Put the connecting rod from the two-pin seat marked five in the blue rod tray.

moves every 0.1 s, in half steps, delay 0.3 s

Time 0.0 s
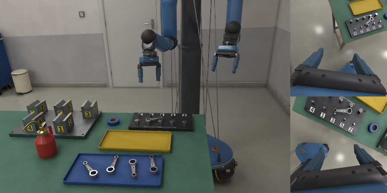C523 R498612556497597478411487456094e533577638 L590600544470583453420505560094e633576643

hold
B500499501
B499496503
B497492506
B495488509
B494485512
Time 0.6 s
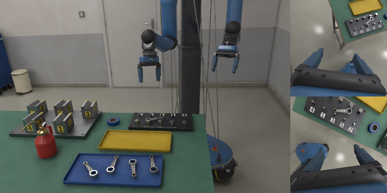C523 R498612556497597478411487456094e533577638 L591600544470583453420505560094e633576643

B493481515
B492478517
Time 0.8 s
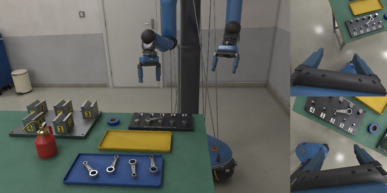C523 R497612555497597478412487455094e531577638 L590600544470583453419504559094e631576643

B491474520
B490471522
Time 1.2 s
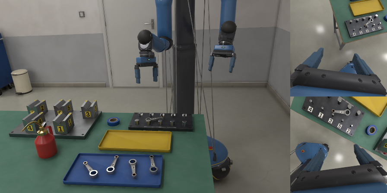C523 R493612553498597477414487451094e524577637 L587600546473583452417505555094e623576647

B487463529
B487460531
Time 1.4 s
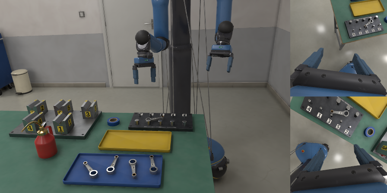C523 R491612551499597477415487448094e518577636 L584600548474583451415505552094e617576650

B486458532
B485456534
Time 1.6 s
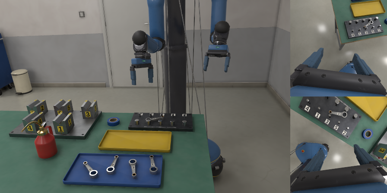C523 R487612549500597477418487445094e511577635 L581600549476583450413505549094e610576653

B485455535
B485454535
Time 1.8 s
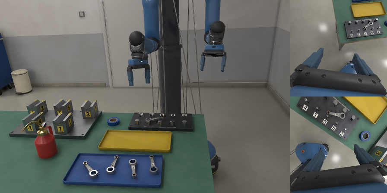C523 R484612546501597477420487441094e503577633 L577599551479583449411505544094e601576655

B484454536
B484453537
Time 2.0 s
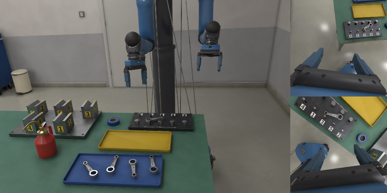C523 R480612543502597478424487437094e495577631 L573600552482583448408505540094e591576658

B484452537
B484452537
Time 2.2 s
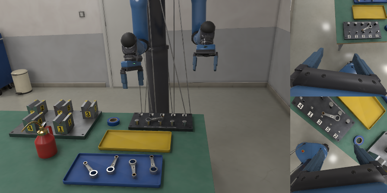C523 R476612539504597478427487432094e486577627 L568599553485583447406505535094e581576660

B484453536
B485453536
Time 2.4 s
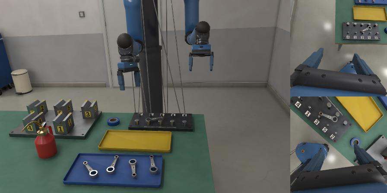C523 R472612535505597478431487428094e477577624 L564600555488583446404505529094e570576662

B485455535
B485456534
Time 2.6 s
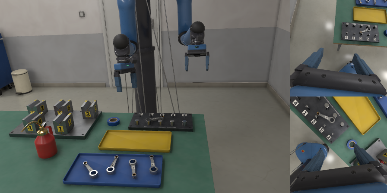C523 R469612530506597478436487425094e469577619 L559599555491583445403505523094e559576663

B486458533
B487460531
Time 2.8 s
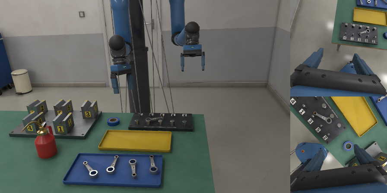C523 R465612525507597479440487421094e460577615 L554599556494583445402505518094e548576663

B487462529
B487464528
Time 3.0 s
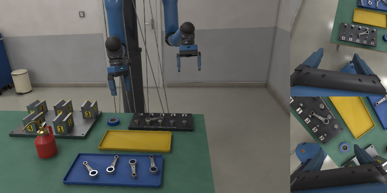C523 R462612521509597479444487418094e453577610 L549600556497583445401505513094e538576663

B488467526
B490470523
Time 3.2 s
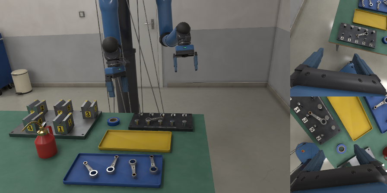C523 R460612517510597480448487415094e446577605 L545599556500583445400505508094e528576662

B491474521
B492477518
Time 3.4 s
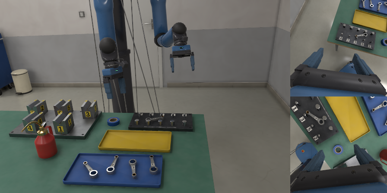C523 R458612513511597480452487413094e440577600 L541600556502583445400505503094e520576661

B493480516
B494483513
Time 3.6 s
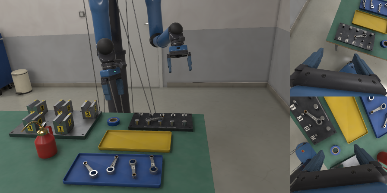C523 R456612509511597480456487411094e435577596 L538599555504583445400505500094e513576660

B495487510
B496491507
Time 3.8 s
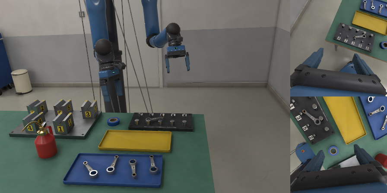C523 R456612507512597481458487410094e432577593 L536600555506583445400505497094e507576659

B498495504
hold
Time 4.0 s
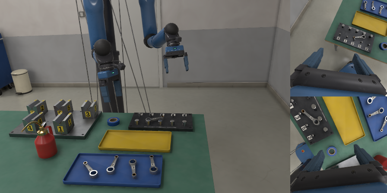C523 R455612505512597481460487409094e429577590 L534600555507583445400505495094e503576658

hold
hold
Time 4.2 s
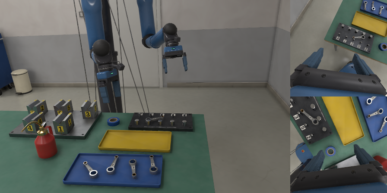C523 R454612504513597481461487409094e428577589 L533600555508583445400505493094e501576657

hold
hold
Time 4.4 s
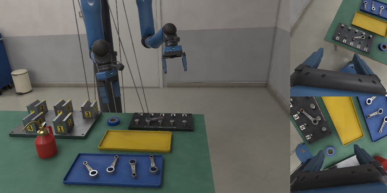C523 R454612503513597481461487409094e428577589 L532599555508583445400505493094e501576657

R521506506503490496460
R550514512507478491460
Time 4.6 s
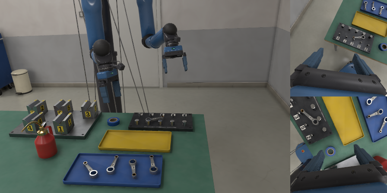C523 R455612504512597481461487409094e428577589 L533600555508583445400505493094e501576657

R579518517508466485460
R597522520510458481500
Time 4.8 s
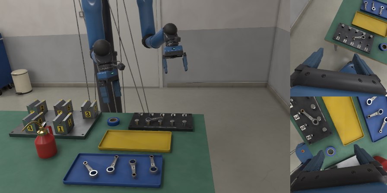C523 R455612504512597481461487409094e428577589 L533600555508583445400505493094e501576657

R605524521509454477460
R605524521509454475460
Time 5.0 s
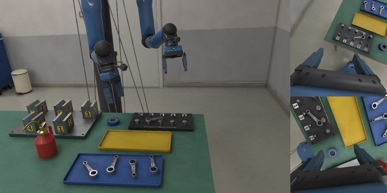C523 R460613505517597485469491405094e428577588 L533600555508583445400505493094e501576657

R599526522507458475470
R589530519505460475500
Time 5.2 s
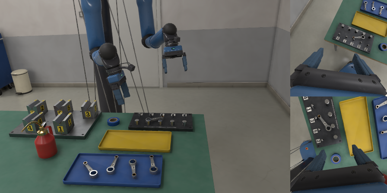C523 R471616507526596492484496401076e429577585 L533600555508583445400505493094e501576657

R568528516503468477500
R544522511500480484500
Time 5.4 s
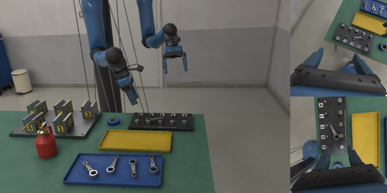C523 R483619509535594501502500400047e430577581 L533600555508583445400505493094e501576657

R521512506499490490500
hold
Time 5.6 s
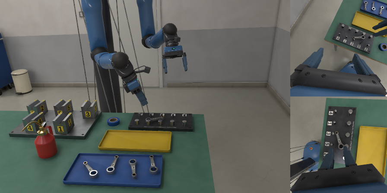C523 R493622512542590509517501402031e432577578 L533600555508583445400505493094e501576657

hold
hold
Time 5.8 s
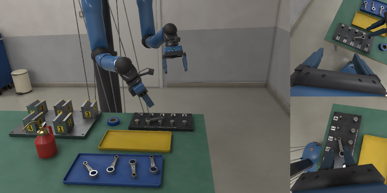C523 R498625513547587513525500403031e433577576 L533600555508583445400505493094e501576657

hold
hold
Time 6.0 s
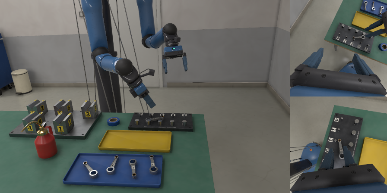C523 R499626513548587513527500404031e433577576 L533600555508583445400505493094e501576657

hold
R508518499
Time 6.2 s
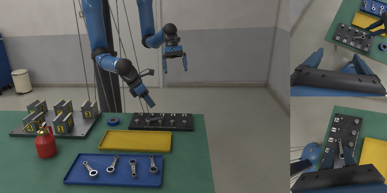C523 R499626513549586513527500404031e433577576 L533600555508583445400505493094e501576657

R518538500
R520554500
R518560498
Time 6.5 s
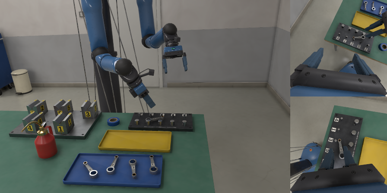C523 R499626513549586513527500404031e433577576 L533600555508583445400505493094e501576657

R510552499
R502540500500500500500
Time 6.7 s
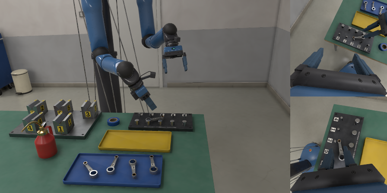C523 R501630513548586513527500404031e434577575 L533600555508583445400505493094e501576657

R500528500
R500520500
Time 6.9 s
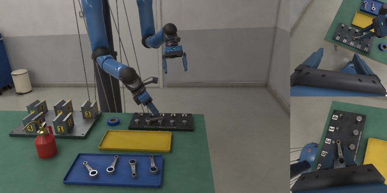C523 R503637513548586513527500404031e435576574 L533600555508583445400505493094e501576657

R498512500
hold
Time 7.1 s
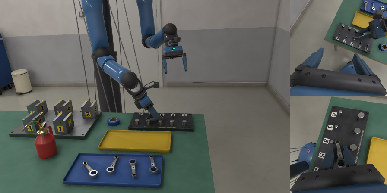C523 R503642513548586514527500404031e436576573 L533600555508583445400505493094e501576657

hold
hold
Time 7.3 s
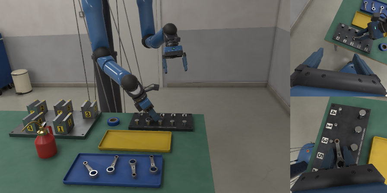C523 R503644513548586514527500404031e436576572 L533600555508583445400505493094e501576657

R500498500500500502469
hold
